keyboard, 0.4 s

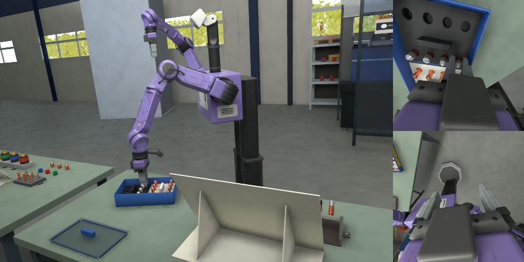R -255 37 1839, 0 100 0, -21 0 98, 94. L -288 583 1263, 0 100 0, 7 0 100, 18. Base. Camera 1478, -2 27 96, 100 8 0

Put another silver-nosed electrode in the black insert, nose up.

L> d23 r53 s19 q2 j1
